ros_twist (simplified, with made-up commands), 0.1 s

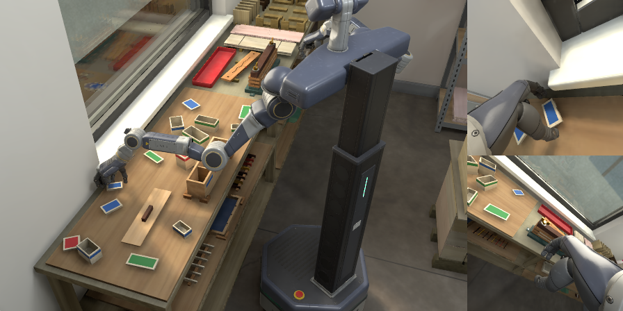R 442 -360 1031, 0 0 -100, 91 42 0, 43, tips 15 17 125, 23 76 125, 7 76 125, -10 41 66, -22 39 60. L 503 672 844, 0 0 -100, -49 -87 0, 75, tips 15 -2 124, 23 -92 126, 6 -92 125, -10 -40 66, -21 -39 60. Base. Camera -845 1194 2117, 59 -49 -64, -65 -76 -2

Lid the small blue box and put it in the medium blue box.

right_twist: {linear: {x: 0.000, y: 0.000, z: 0.000}, angular: {x: 0.00, y: 0.00, z: 0.00}}
right_gripper: {position: 0.043}
right_thumb: {thumb_x: 0.000, thumb_y: 0.000, thumb_z: 0.000}
right_index: {index_x: 0.000, index_y: 0.000, index_z: 0.000}
right_middle: {middle_x: 0.000, middle_y: 0.000, middle_z: 0.000}
right_ring: {ring_x: 0.000, ring_y: 0.000, ring_z: 0.000}
right_little: {little_x: 0.000, little_y: 0.000, little_z: 0.000}
left_twist: {linear: {x: 0.001, y: 0.004, z: -0.039}, angular: {x: 0.00, y: 0.00, z: 0.00}}
left_gripper: {position: 0.057}
left_thumb: {thumb_x: 0.000, thumb_y: 0.000, thumb_z: 0.000}
left_index: {index_x: 0.000, index_y: 0.000, index_z: 0.000}
left_middle: {middle_x: 0.000, middle_y: 0.010, middle_z: 0.000}
left_ring: {ring_x: 0.000, ring_y: 0.000, ring_z: 0.000}
left_little: {little_x: 0.000, little_y: 0.000, little_z: 0.000}
cmd_vel: {linear: {x: 0.000, y: 0.000}, angular: {z: 0.00}}
